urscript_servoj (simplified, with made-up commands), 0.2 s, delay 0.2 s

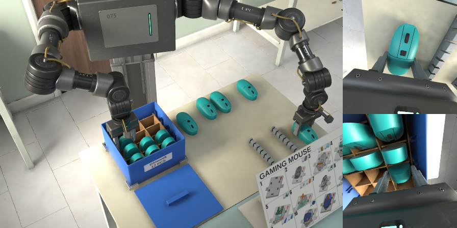R joints 99 9 -115 111 -65 1 -11, 438 -81 929, -1 -1 -100, 35 -94 0, 58. L joints 84 66 -117 64 -59 12 -69, 448 656 839, 0 0 -100, 33 -94 0, 60. Torso joints 784. Base. Camera 1390 -48 2078, -67 11 -73, 18 98 -2
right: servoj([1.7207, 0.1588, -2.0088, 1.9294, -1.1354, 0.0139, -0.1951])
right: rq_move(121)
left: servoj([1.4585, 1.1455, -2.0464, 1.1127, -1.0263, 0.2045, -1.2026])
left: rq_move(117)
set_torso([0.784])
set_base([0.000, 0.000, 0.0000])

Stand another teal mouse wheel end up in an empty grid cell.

right: servoj([1.7354, 0.1623, -1.9996, 1.9412, -1.1418, 0.0258, -0.1865])
left: servoj([1.5000, 1.1662, -2.0415, 1.1443, -1.0672, 0.1900, -1.2047])
left: rq_move(140)
set_base([0.000, 0.000, 0.0001])
